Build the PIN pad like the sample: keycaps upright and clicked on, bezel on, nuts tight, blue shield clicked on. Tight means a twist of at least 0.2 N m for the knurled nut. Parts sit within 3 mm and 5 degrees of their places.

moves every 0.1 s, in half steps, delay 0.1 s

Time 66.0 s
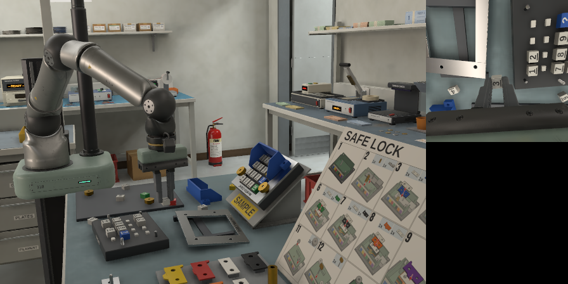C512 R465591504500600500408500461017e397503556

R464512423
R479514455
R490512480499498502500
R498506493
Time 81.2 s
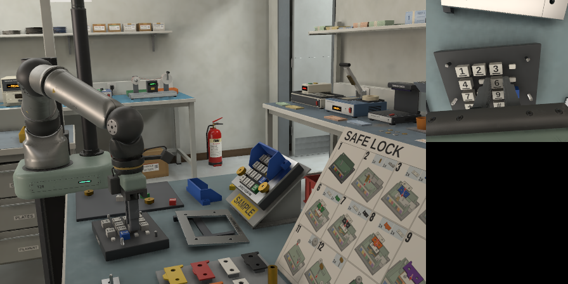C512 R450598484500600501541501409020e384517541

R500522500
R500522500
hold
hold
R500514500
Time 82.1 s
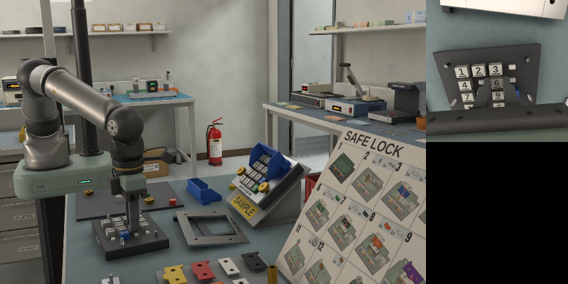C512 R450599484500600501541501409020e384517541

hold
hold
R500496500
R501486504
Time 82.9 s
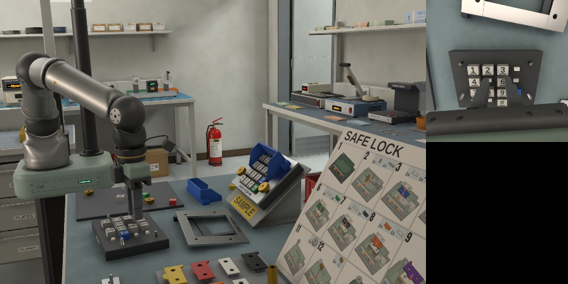C512 R452592489500600501551501414027e384513543

R531488599500434500497
R535498606500430500500
R536500609501430498500
R536508609501430498500
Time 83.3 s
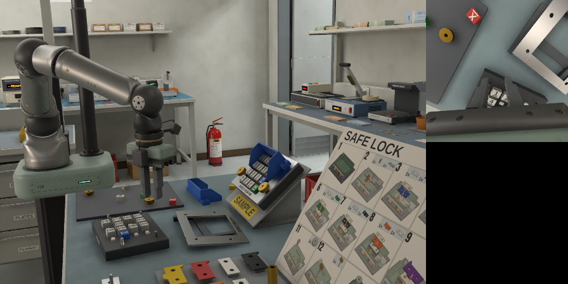C512 R460589511500600500586500449027e381504547

R533518605500432500500
R529534590500442500500
R523542571500454500500
R513540542500472500500
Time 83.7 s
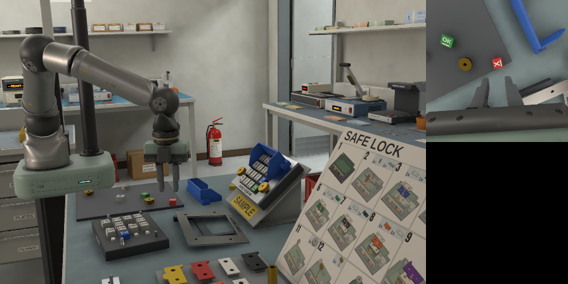C512 R467595533500600500600500495027e384502550

R506528519500488500500
R501516504
hold
hold
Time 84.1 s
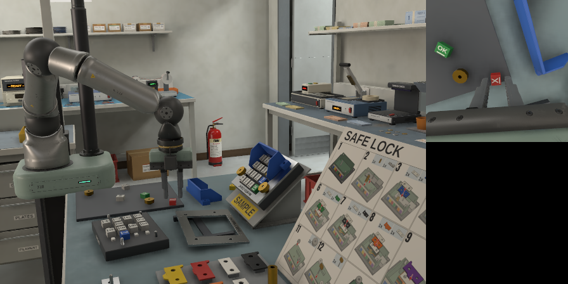C512 R468600537500600500600500504027e387504550

R500500500
hold
R498508499
R496514499
R498512499
R498508499
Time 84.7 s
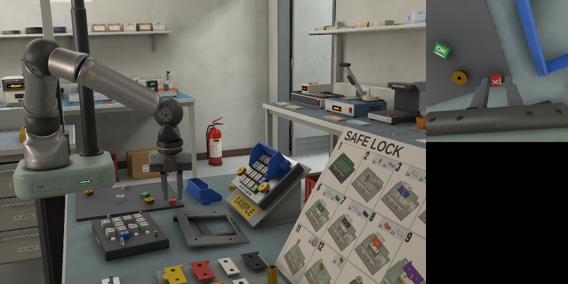C512 R468601537500600500600500504027e387504549

R500504500
R500502500500500500481
hold
hold
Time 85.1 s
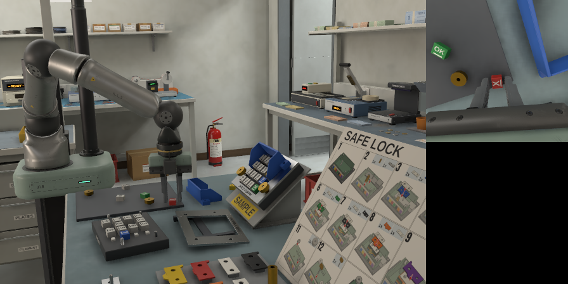C512 R468602537500600500600500504017e387505549

hold
R500498500
R499486497500504500500
R498470493500510500500e489492501
R497460478500530500500
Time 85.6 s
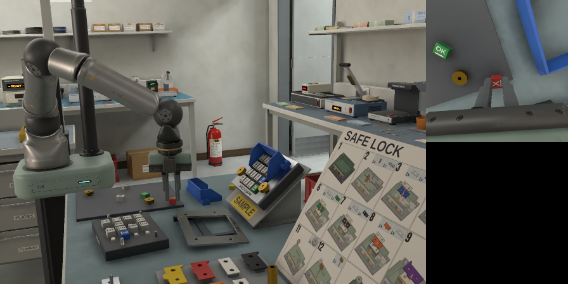C512 R467600536500600500600500501017e387504549

R495458463500552500500
R494470448500574500500
R492486436500590500500
R491498432500596500500
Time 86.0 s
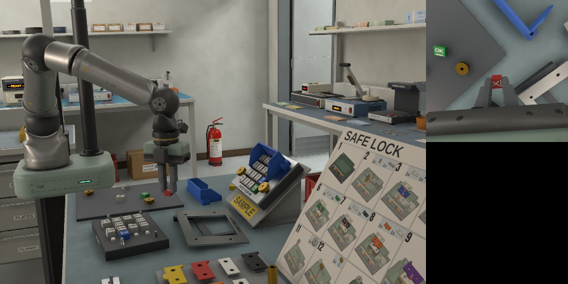C512 R466593527500600500590500457017e385501551

R491500432500596500500
R491500432500596500500
R491500430500596500500
R491500430498596499500e513520492
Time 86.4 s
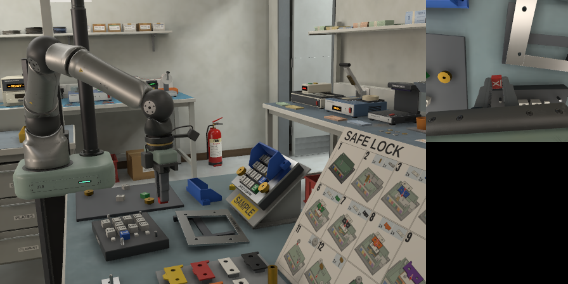C512 R464593512500600500537501407017e388503551

R491500432498596499500
R489500431500598500500
R491500432500598500500
R491502432500596500500
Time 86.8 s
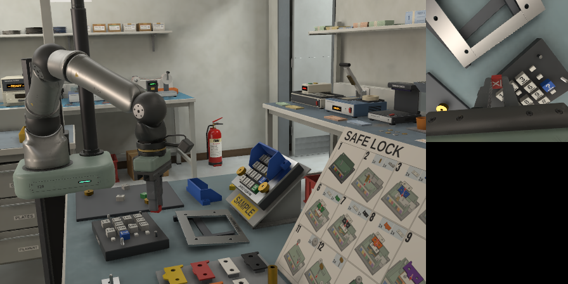C512 R462592496500600500464500407017e392508549

R493502432500594500500
R493504443500580500500
R493508456498562499500
R496510473498538499500
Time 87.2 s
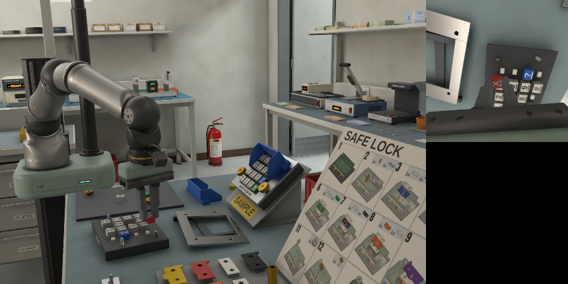C512 R460593483500600501414500448017e397517547

R498508487500518500500
R499504496
hold
hold
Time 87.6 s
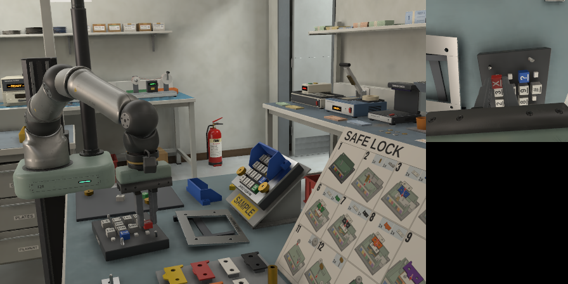C512 R459595480500600500408500460017e399521546

R497508501
R497514501497500501500
R498516499
R500514500
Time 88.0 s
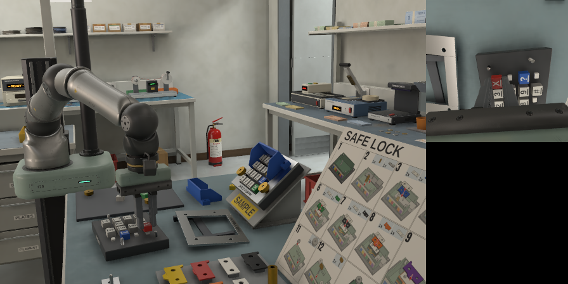C512 R459597480500600499408500460017e399521546

R500514500
R500514500
R500518500
R500522500
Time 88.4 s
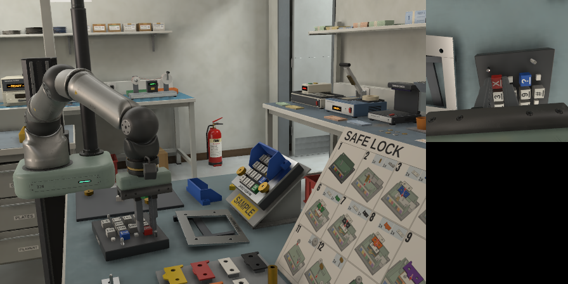C512 R459598480500600499408500460017e399521546

R500522500
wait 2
R500514500
R500508500
R500504500
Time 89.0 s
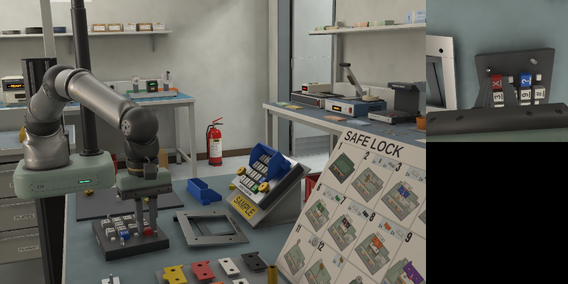C512 R459598480500600499408500460017e399522546

R500500500500500500515
R500500500500500500506
hold
hold
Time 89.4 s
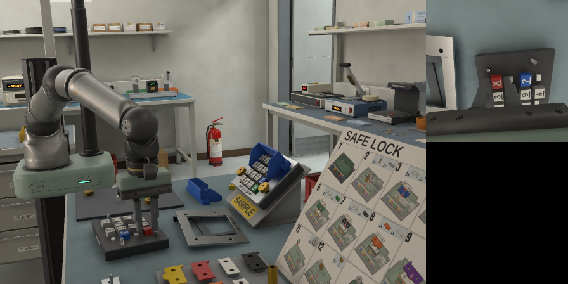C512 R459598480500600499408500460023e399521546

R500498500
R501490503
R506482513500496500507
R520478536500490500500
R534478562500484500500e502462520
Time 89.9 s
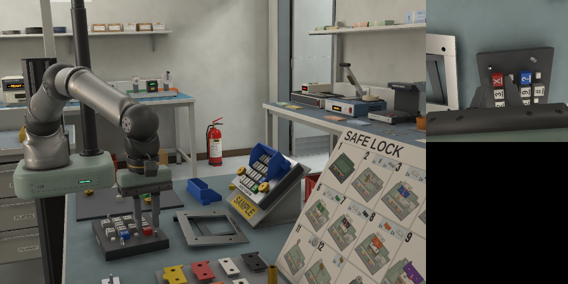C512 R459596481500600499409500459030e399520546

R550486586502478501500
R557496603502472501500
R561500610500470500500
R561500610500472500500
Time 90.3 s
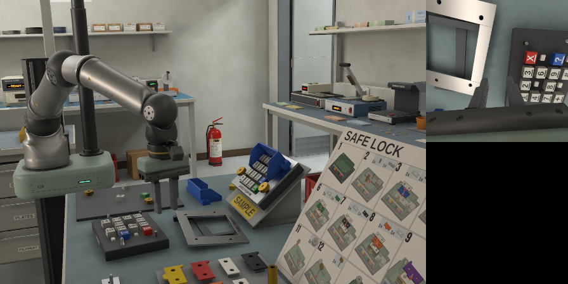C512 R470594499500600500417500445030e401511553

R561500610500472500500
R562500613500470500500
R560498612502470501500
R561502609502472501500
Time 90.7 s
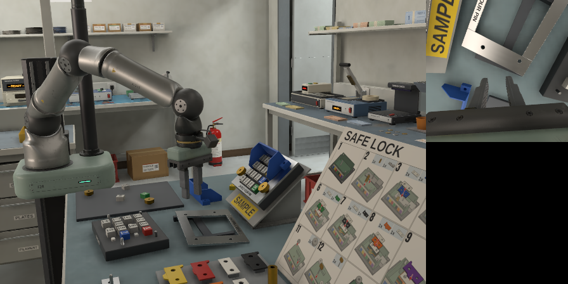C512 R483593524500600499431499427030e407505562

R561500609500472500500
R562500611500470500500
R561504610500470500500e539514534
R559510608500472500500
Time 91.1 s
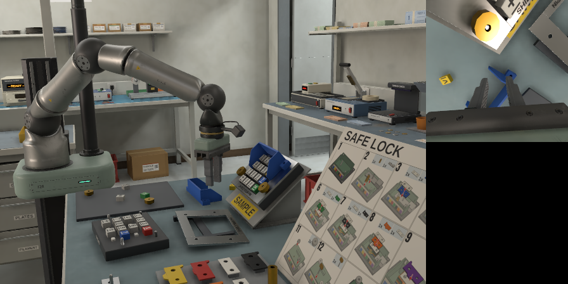C512 R497593548500600500449500414030e415505571

R550522592503476499500
R540532572503482499500
R524532542500488500500
R510524520
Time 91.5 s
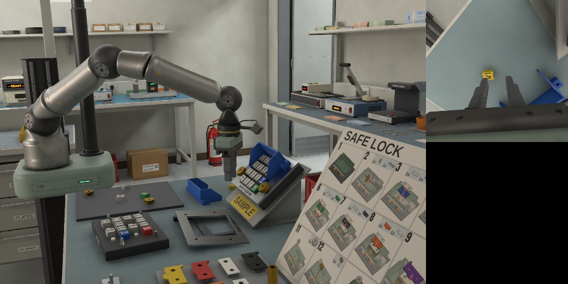C512 R509598568500600500466500406030e424510577

R503514505
hold
hold
hold
R498506499
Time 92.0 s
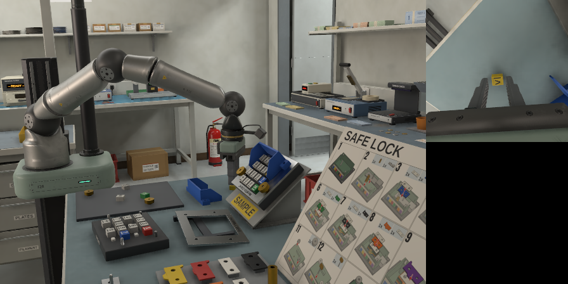C512 R510601571500600500468500405030e426512578

R496514501500498500500
R496514501
R498508499
hold
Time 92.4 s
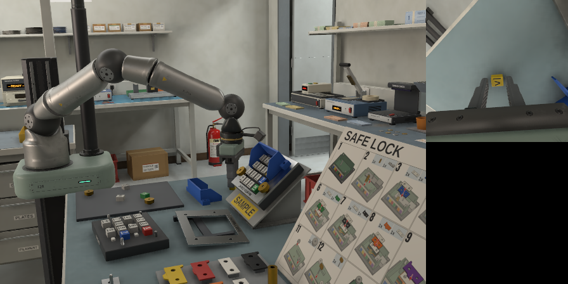C512 R510603571500600500469500405030e426513578

R500502500500500500479
R500500500
hold
hold
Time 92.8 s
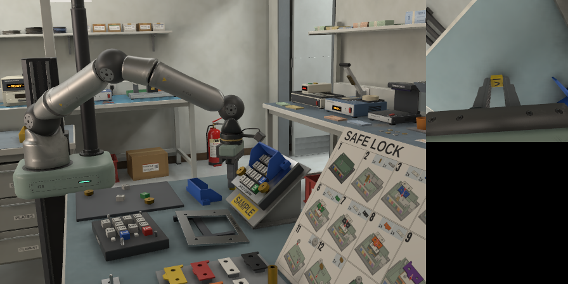C512 R510604571500600500469500405020e426513578

R500498500
R499484496500504500500
R494468487500510500500
R478452463500526500500
R464446438500546500500
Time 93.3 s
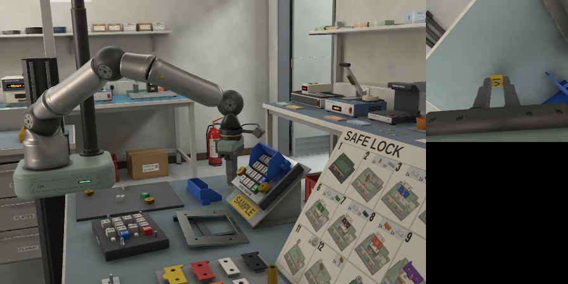C512 R508599568500600500463500407020e424511578

R449458412500564500500
R438476395500578500500
R432490387502584501500
R432498387502584501500
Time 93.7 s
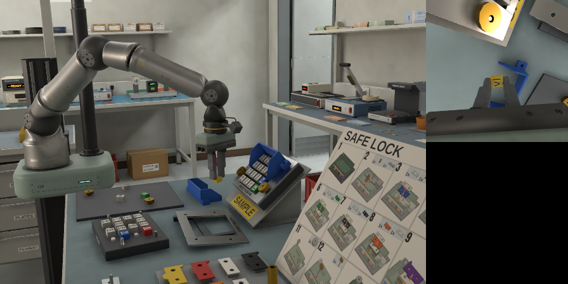C512 R496591548500600500422500438020e416503574

R434500386500584500500
R432500385498584499500
R432500385498584499500e471506465
R434500386500584500500e475514462
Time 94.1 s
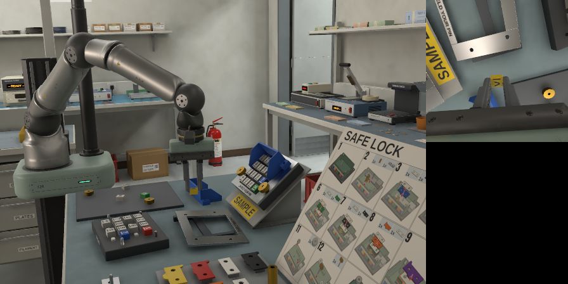C512 R481591523500600500400500498020e408501567

R432502385500584500500
R434500388500584500500
R432500387500584500500
R436502388499582502500
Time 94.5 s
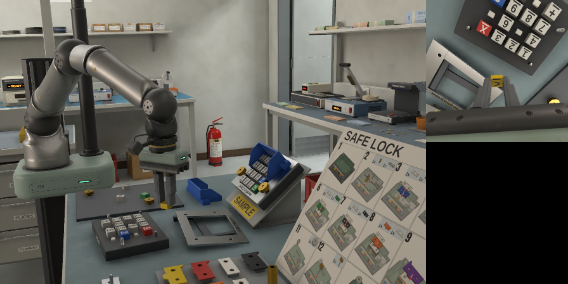C512 R466591498500600500420500560020e404505559

R445508404499570502500
R457514427498554499500
R473514455498532499500
R488510479498514499500
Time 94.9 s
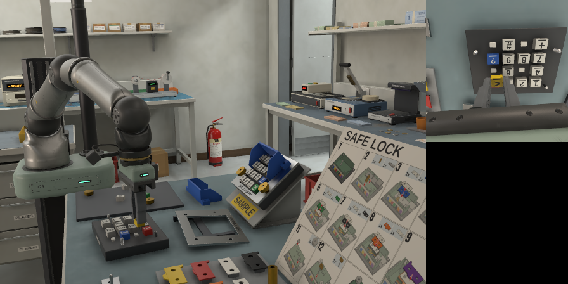C512 R454593479500600500457500590020e402515551

hold
R500502500
hold
R500500500502500501500
hold
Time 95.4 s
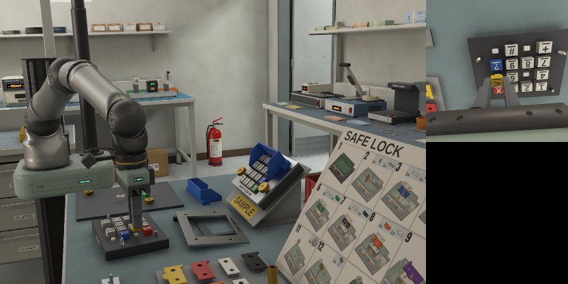C512 R453594478500600499460501592020e401517550

hold
R499508502
R499516502497498501500
R499516502
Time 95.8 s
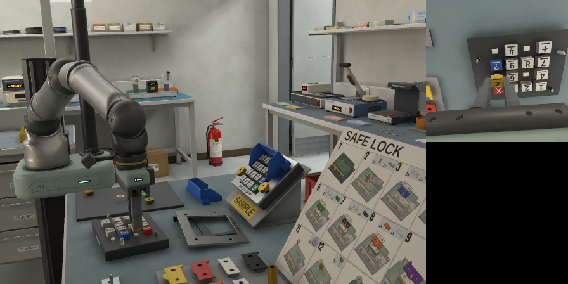C512 R453595478500600500460500592020e401517549

R500510500498500499514
R498506499500500500505
hold
hold
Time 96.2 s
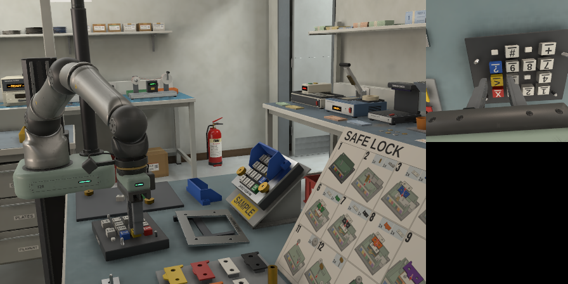C512 R453597478500600499459501591025e402517550

R500500500
R500496500
R500490500
hold
R500496500
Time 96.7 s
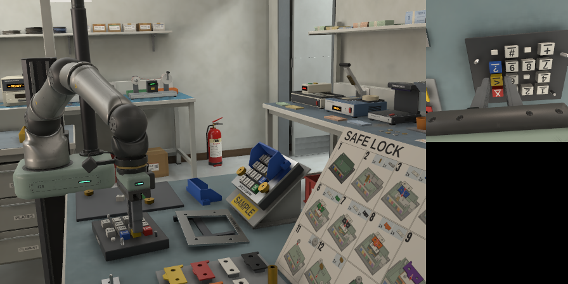C512 R453596478500600499459500591025e402517550

R500500500500500500475
hold
hold
hold
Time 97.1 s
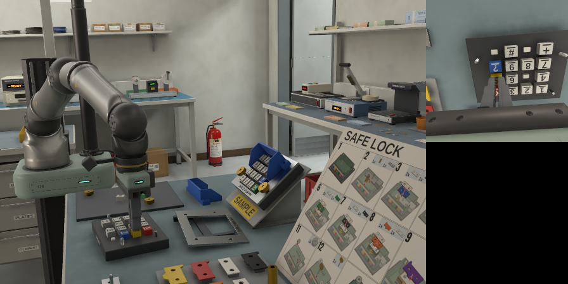C512 R453596478500600499459501591000e401517550

hold
R500508500
R500516500
R500520500
R500522500
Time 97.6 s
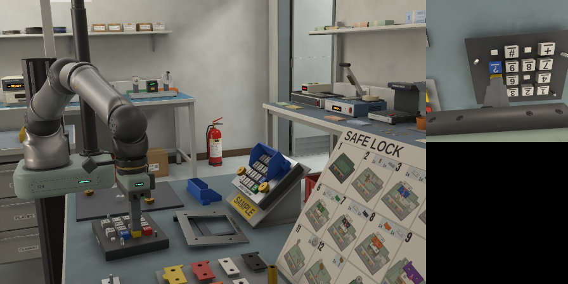C512 R453597478500600499459501591000e402517550

hold
R498522499
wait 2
R500510500
R500498500
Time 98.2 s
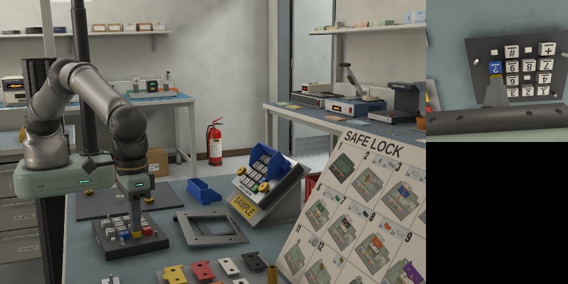C512 R453597478500600499459501591000e402517550

R499492504
R496488511500500500530
R491488535500498500500
R484490562500496500500
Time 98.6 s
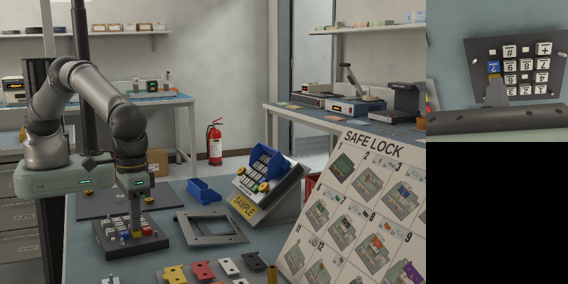C512 R453596479500600499459500591006e401515550

R476494591500494500500e471408549
R471498608500494500500e467408556
R469498614500494500500
R470500617502492501500
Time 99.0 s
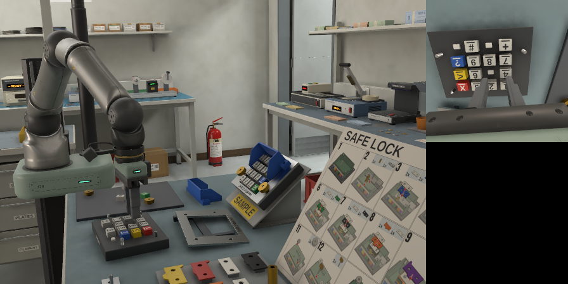C512 R448595497500600499456501590030e396497561

R470500618502492501500
R468500616502494501500
R470500617502494501500
R471500615502492501500
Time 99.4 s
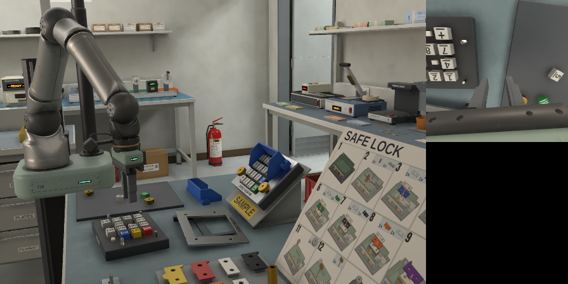C512 R442595523500600499451501587030e390482575

R470500617502492501500
R468500616502494501500
R468502616502494501500
R469502612502494501500
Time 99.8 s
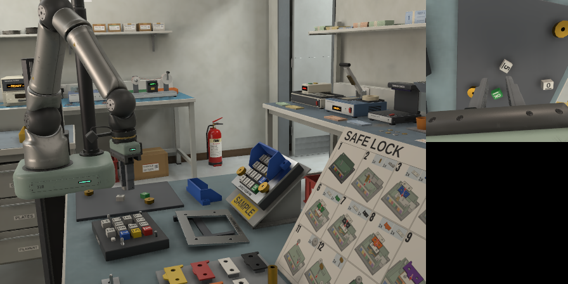C512 R435595549500600499446501584030e384472589

R475510595502494501500
R481518576
R489522545500498500500
R496516520500498500500
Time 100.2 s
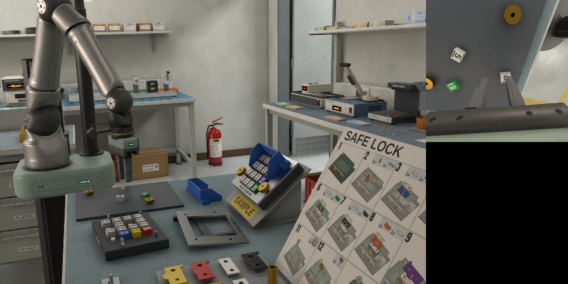C512 R430597571500600500443500582030e380468599

R498510506
hold
hold
hold
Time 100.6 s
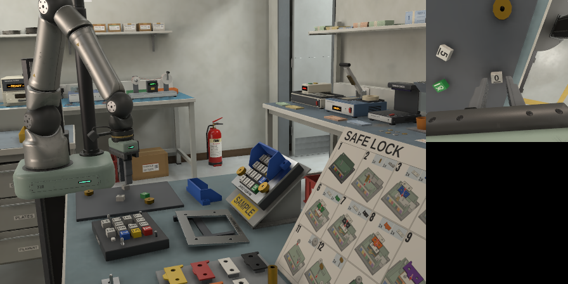C512 R429599573500600500442500582030e381468599

R497508497
R495514496
R496512499
R500508500
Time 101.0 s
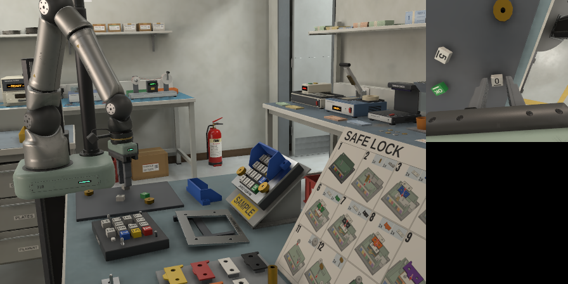C512 R429601573500600500442500582030e382469598

hold
R500502500500500500479
hold
R500500500
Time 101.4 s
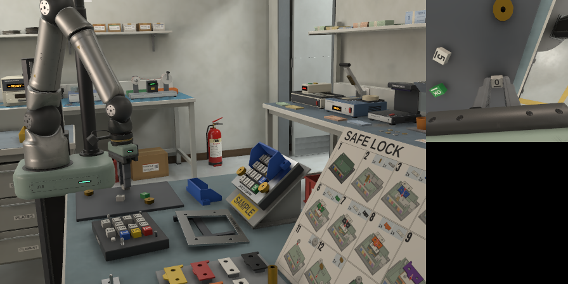C512 R429602573500600500442500582020e383469598

hold
R500498500
R501484498500498500500
R501470490500492500500
R504458470500472500500
R507454447500450500500
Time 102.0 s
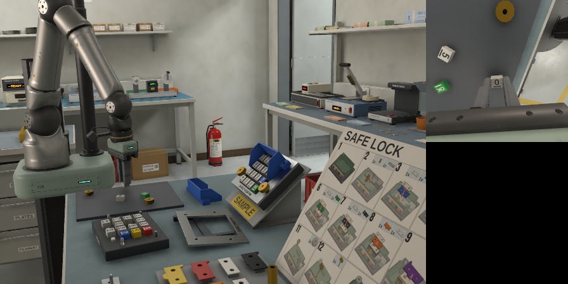C512 R429598572500600500440500580020e381468599

R507466429500430500500
R508484412499416502500e495514446
R510496406499410502500
R510500406500410500500
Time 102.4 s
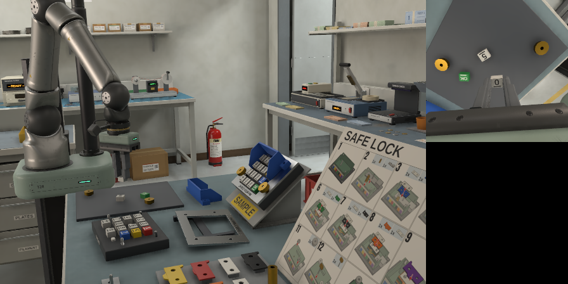C512 R430591557500600500409500541020e377469593

R510500406500408500500
R510500406500408500500
R510500406500410500500
R510500406498410499500
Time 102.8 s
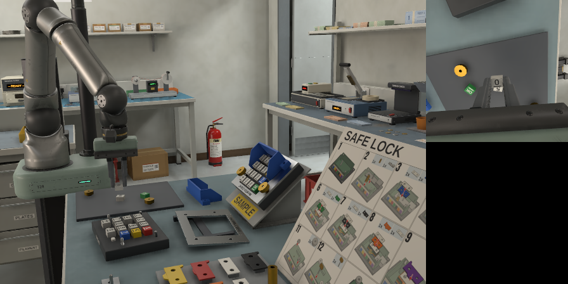C512 R432591536500600501404500472020e377475578

R509502408498408499500
R509502408500408500500
R510500406500410500500
R510500406500410500500
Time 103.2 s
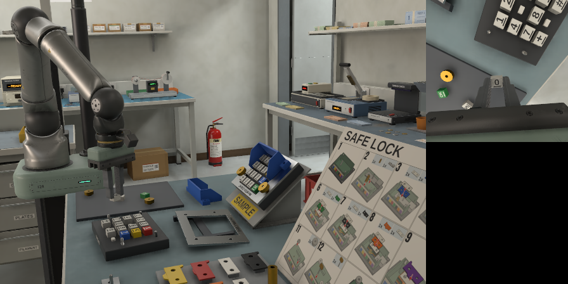C512 R434591515500600500444500417020e374484563

R510500406498408499500
R509502408498412499500
R507508422500424500500
R507514441500440500500
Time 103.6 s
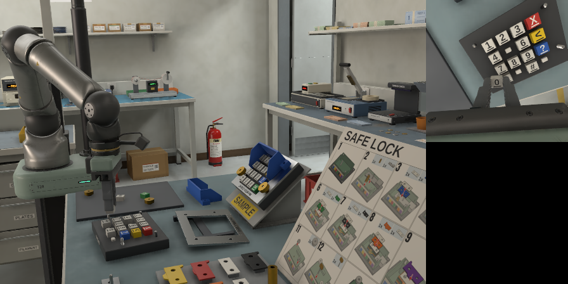C512 R436591494500600500510500400020e373498549

R504514463498464499500
R501510484498484499500e494518487
R501506496
hold
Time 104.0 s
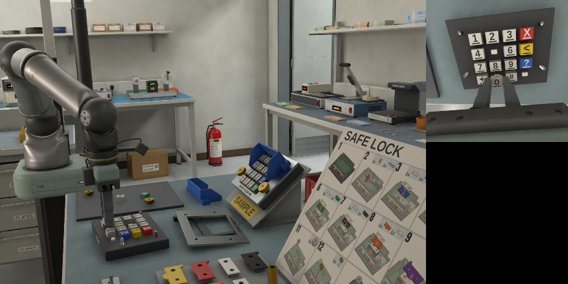C512 R436594486500600500539500408020e373506543

hold
hold
R499508502501500498500
R499514502499500497500
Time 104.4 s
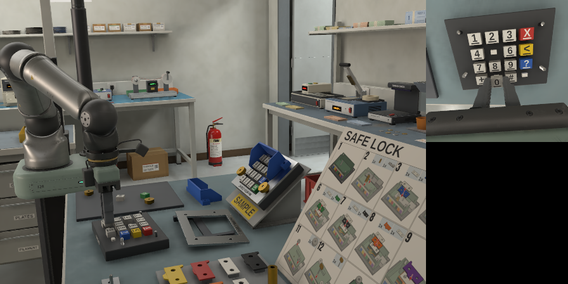C512 R436594485500600500540500408020e373507543

R499514502
R502510501500500500514
R500506500500500500505
hold
